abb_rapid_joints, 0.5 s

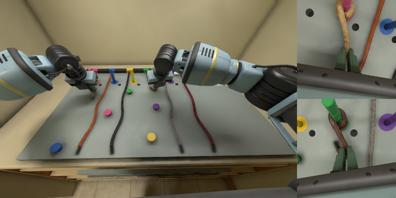R joints 123 21 -87 86 69 -78 55, 647 -67 846, 40 8 -91, 18 -98 0, 6. L joints 121 46 -84 93 -107 81 -131, 639 269 845, 35 2 -94, 3 -100 -1, 6. Torso joints 294. Base. Head -3 47. Camera 227 -4 1195, 68 -4 -73, -5 -100 0
T_ROB_R: MoveAbsJ [123.2,21.5,-87.3,85.8,69.3,-78.1,55.4], vmax, fine, tool0;
T_ROB_R: g_MoveTo 6.2;
T_ROB_L: MoveAbsJ [121.3,45.8,-83.9,93.0,-107.4,80.9,-130.9], vmax, fine, tool0;
T_ROB_L: g_MoveTo 6.1;
Set_torso [294.5];
Set_base [0.0,0.0,0.0];
Set_head [-3.0,47.1];

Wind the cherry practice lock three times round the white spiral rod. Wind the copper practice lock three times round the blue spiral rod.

T_ROB_R: MoveAbsJ [123.0,21.2,-87.3,85.0,69.3,-77.9,55.0], vmax, fine, tool0;
T_ROB_R: g_MoveTo 28.3;
T_ROB_L: MoveAbsJ [121.1,45.6,-83.9,92.2,-107.4,80.6,-131.4], vmax, fine, tool0;
T_ROB_L: g_MoveTo 26.7;
Set_head [-3.1,46.9];
